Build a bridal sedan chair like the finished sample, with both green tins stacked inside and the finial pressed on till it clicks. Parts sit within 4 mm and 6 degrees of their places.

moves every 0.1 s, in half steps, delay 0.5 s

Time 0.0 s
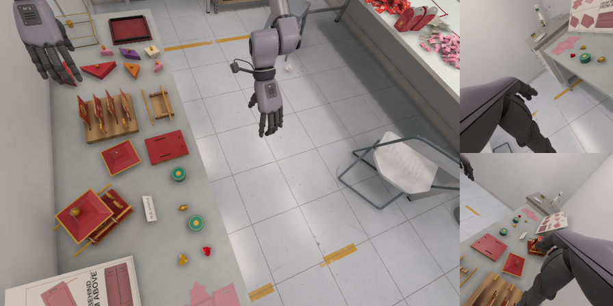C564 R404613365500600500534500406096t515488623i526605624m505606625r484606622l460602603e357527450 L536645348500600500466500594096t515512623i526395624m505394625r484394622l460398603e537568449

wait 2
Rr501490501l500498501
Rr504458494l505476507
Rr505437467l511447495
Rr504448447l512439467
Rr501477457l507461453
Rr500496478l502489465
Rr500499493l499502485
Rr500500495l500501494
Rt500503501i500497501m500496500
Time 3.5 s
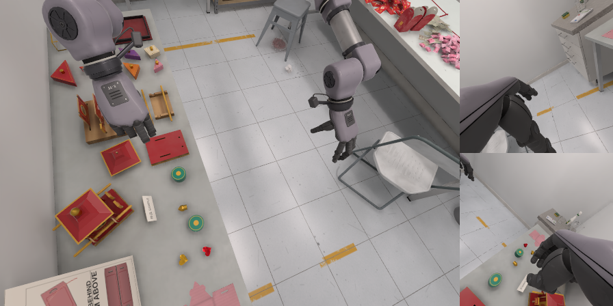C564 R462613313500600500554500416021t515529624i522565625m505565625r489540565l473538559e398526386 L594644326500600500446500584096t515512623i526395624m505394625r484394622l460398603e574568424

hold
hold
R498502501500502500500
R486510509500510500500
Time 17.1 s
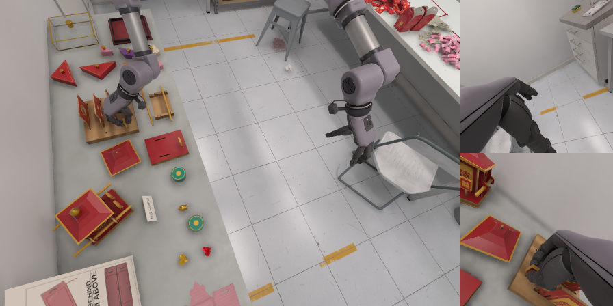C564 R415679361500600500406500466006t515536624i521557625m505557625r489540566l473538559e433571425 L604645324500600500443500582096t515512623i526395624m505394625r484394622l460398603e580568421

R580472489l500500498
R606484485r500500497l500500498
R606492485499500503500r500501497l500500498
R610496484
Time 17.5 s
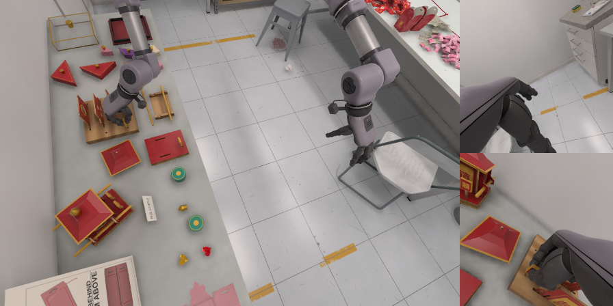C564 R416677361500600500406500466003t515538624i521555625m505557624r489540564l473538557e431570426 L604645324500600500443500582096t515512623i526395624m505394625r484394622l460398603e580568421

R609502486499500503500r500501497l500501498
R605512485
R600520485
R578518488r500501499l500501499
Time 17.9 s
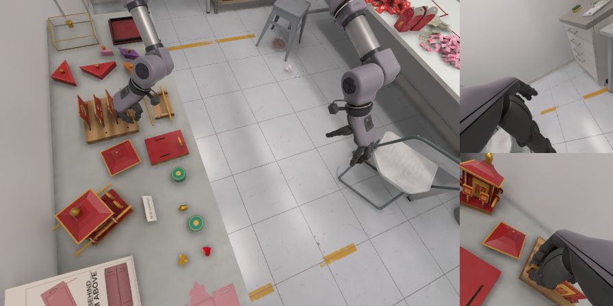C564 R433670358499600500406499465003t515538624i521555625m505556625r489540560l473538555e439574430 L604645324500600500443500582096t515512623i526395624m505394625r484394622l460398603e580568421

R552514492
R527508498499500503500
R513504500
R506502500r500501500l500501499
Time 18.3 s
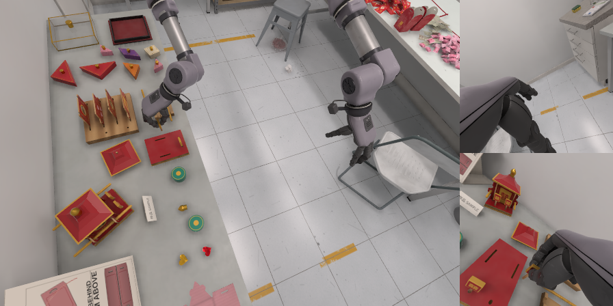C564 R455671355497600499406497466003t515538624i521555625m505556625r488542557l473538552e457582429 L604645324500600500443500582096t515512623i526395624m505394625r484394622l460398603e580568421

R502502499
hold
hold
hold
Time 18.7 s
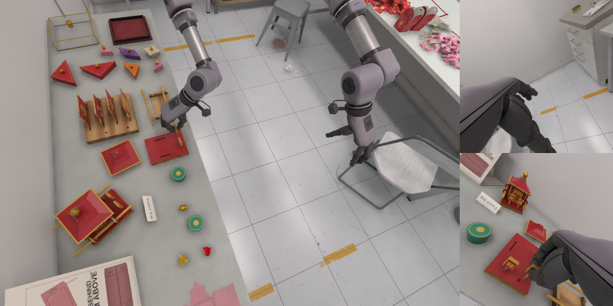C564 R466673353496600498406496466003t515538624i521555625m505556625r488542556l472539552e465584427 L604645324500600500443500582096t515512623i526395624m505394625r484394622l460398603e580568421

Rl500499502
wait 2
Rl500500502
hold
Rl500499501
hold
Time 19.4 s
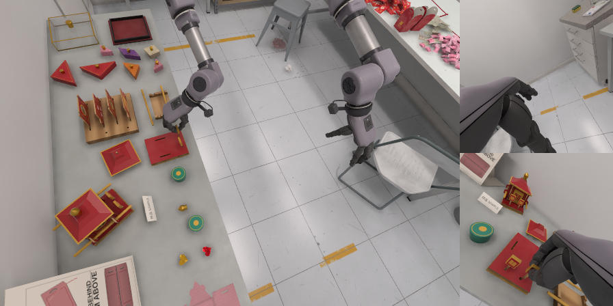C564 R466674353496600498406496466003t515538624i521555625m505556625r488543556l472540552e465584427 L604645324500600500443500582096t515512623i526395624m505394625r484394622l460398603e580568421

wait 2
R499504498497504499500
R499506498495506497500
R501504497
R502504499
R502504499500502500500
R500504500
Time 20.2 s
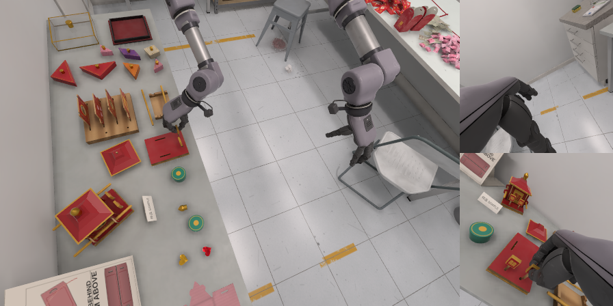C564 R466674353496600498406496467003t515538624i521555625m505556625r488543556l473538554e465584427 L604645324500600500443500582096t515512623i526395624m505394625r484394622l460398603e580568421

R500504500
R500506500
R500508500
R500510500
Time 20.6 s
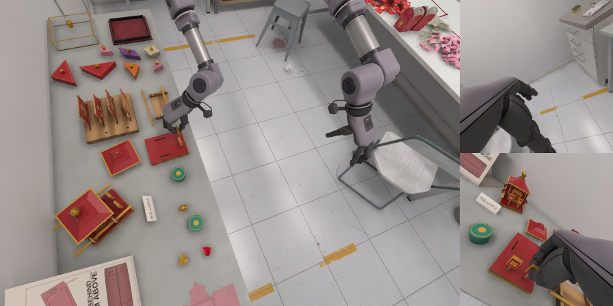C564 R466675353497600496405496468003t515538624i521555625m505556625r488543556l473538554e466584427 L604645324500600500443500582096t515512623i526395624m505394625r484394622l460398603e580568421

R500512500
R500512500
R500508500
hold
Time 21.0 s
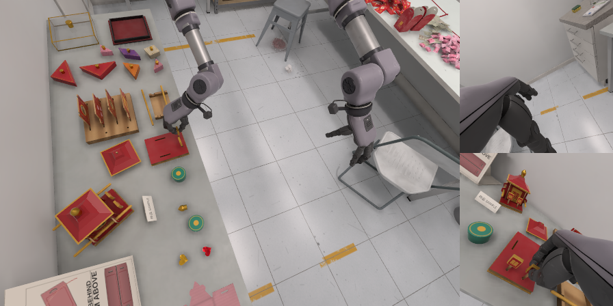C564 R466676353497600496405496469003t515538624i521555625m505556625r488543556l473538554e466585426 L604645324500600500443500582096t515512623i526395624m505394625r484394622l460398603e580568421

hold
hold
R500502500t500504499i500497499m500498499l500500501
Rt499500500i500499500m500499500l500500501
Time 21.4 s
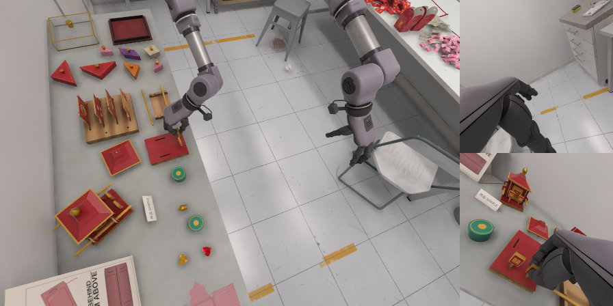C564 R466679353497600496405496469003t515538624i521555625m505556625r488543556l473538554e467585425 L604645324500600500443500582096t515512623i526395624m505394625r484394622l460398603e580568421

R500502500t500499500i500501500m500501500l500500499
Ri500501500l500500499
R500502500t501500500i500501500m500502500
R500498500t500499500i500502500m500502500
R500482500t500495500i500505500m500505500l500500501
R501464497t500492500i501509500m500506500r500498504l500500503
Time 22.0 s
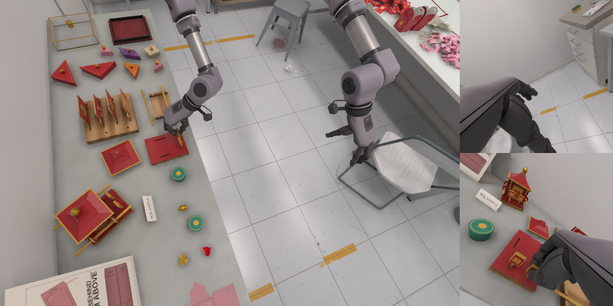C564 R466679353497600496405496469005t515537624i521556626m505557625r488543556l473538555e467585425 L604645324500600500443500582096t515512623i526395624m505394625r484394622l460398603e580568421

R505460477501496497500t500494500m500506500r500499505l500499504
R510468459505490496500i500504500r500499505l500499504
R512478452505490496500r500499505
R512488458505492496500r500499504l500500502
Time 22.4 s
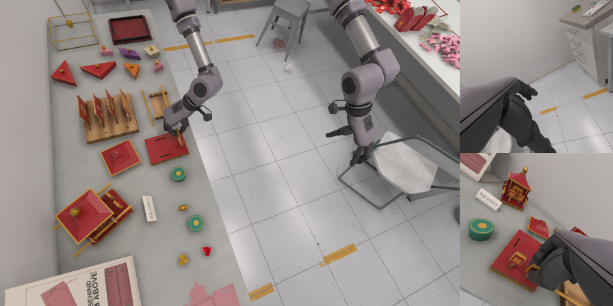C564 R466679353497600496405496469008t515536624i521558626m505559625r488543556l473538554e467585424 L604645324500600500443500582096t515512623i526395624m505394625r484394622l460398603e580568421

R505496477r500498504
hold
hold
hold
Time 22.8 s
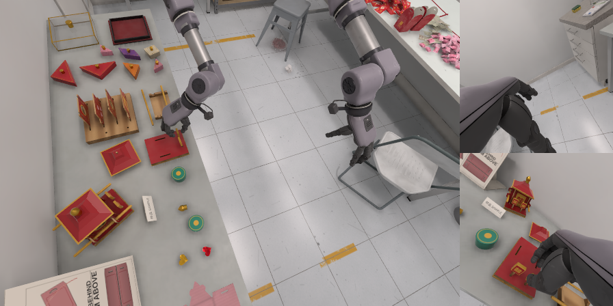C564 R468671347499600498406498465021t515529624i522565626m505565625r488542561l473537558e465585425 L604645324500600500443500582096t515512623i526395624m505394625r484394622l460398603e580568421

R501520502i500497500m500499501
R501538502500498500500t500504501i499494500m500496501
R501542502m500495500
R500532500t500504500i499493499m500494499
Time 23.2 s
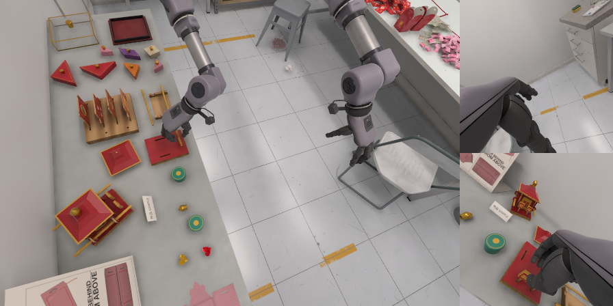C564 R469670343500600500407500462022t515529624i522565626m505565625r489540566l473537559e465585421 L604645324500600500443500582096t515512623i526395624m505394625r484394622l460398603e580568421

R500518500t500506500m500494500
Rt500502499i500498499m500499499
Rt501506498i500498499m500498499r500501499l500500499
R500500500t500502500i500500501m500498500r500500501l500501500
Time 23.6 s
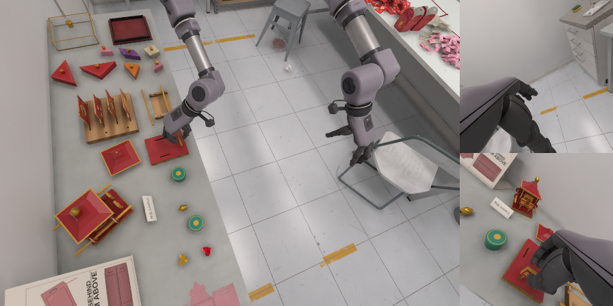C564 R469675343500600500408500462017t515530624i522562626m505563626r489540566l473537559e466586419 L604645324500600500443500582096t515512623i526395624m505394625r484394622l460398603e580568421

Rt500502500i500501500m500499500
R500498500t500505499i500498499m500498499r500500499l500500499
R500482500t501510497i500496498m500496498r500500497l500500497
R500466500501500502500
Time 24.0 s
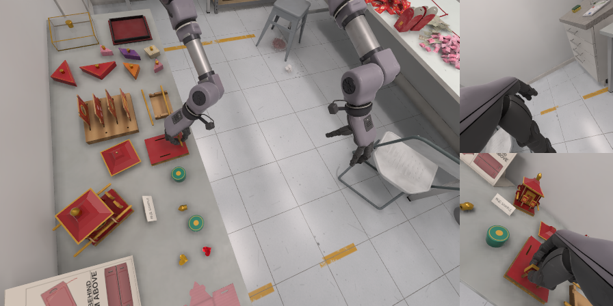C564 R469679343500600500408500462007t515535624i521556625m505558625r489540566l473537559e468586417 L604645324500600500443500582096t515512623i526395624m505394625r484394622l460398603e580568421

R504470499501504510500t501509497i500495499m500495498r500500497l500500498
R508482499499506517500r500500497l500500498
R512496498499504515500l500500498
R506504500502504512500i500494498r500500497l500500498
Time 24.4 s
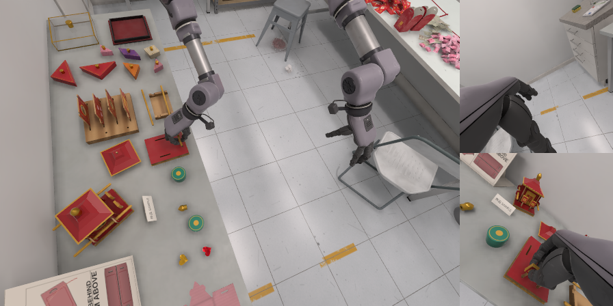C564 R469677343500600500408500462004t515538624i521557625m505557624r489540565l473538558e468586418 L604645324500600500443500582096t515512623i526395624m505394625r484394622l460398603e580568421

R502506499501502508500l500501498
R502504499499502504500t501509497r500501497l500501498
hold
Ri500495498m500496499r500501498l500501498
